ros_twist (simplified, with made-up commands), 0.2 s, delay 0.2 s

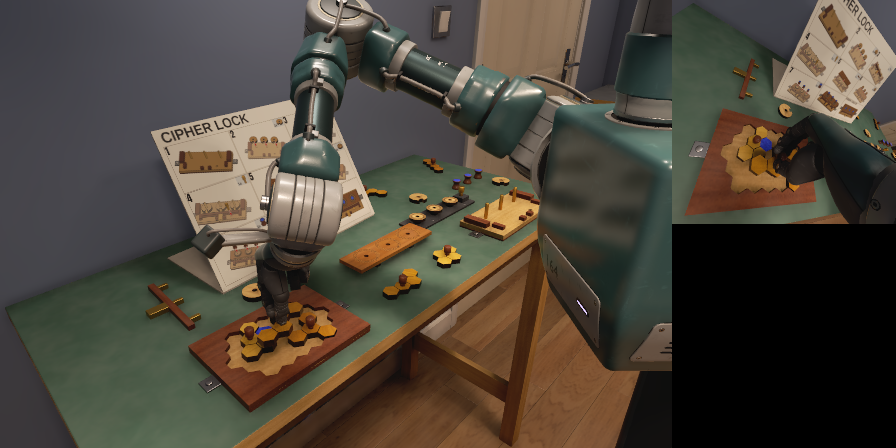R 437 -102 66, 1 1 -100, 39 -92 0, 8, tips 15 35 124, 24 55 126, 6 60 125, -10 41 64, -21 39 58. Base. Camera 328 431 461, 4 -90 -44, -100 -3 -3

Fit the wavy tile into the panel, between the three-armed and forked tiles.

twist: {linear: {x: -0.001, y: 0.005, z: -0.055}, angular: {x: 0.00, y: 0.00, z: 0.00}}
gripper: {position: 0.005}
thumb: {thumb_x: 0.000, thumb_y: 0.000, thumb_z: 0.000}
index: {index_x: 0.000, index_y: 0.000, index_z: 0.000}
middle: {middle_x: 0.000, middle_y: 0.000, middle_z: 0.000}
ring: {ring_x: 0.000, ring_y: 0.000, ring_z: 0.000}
little: {little_x: 0.000, little_y: 0.000, little_z: 0.000}
cmd_vel: {linear: {x: 0.000, y: 0.000}, angular: {z: 0.00}}
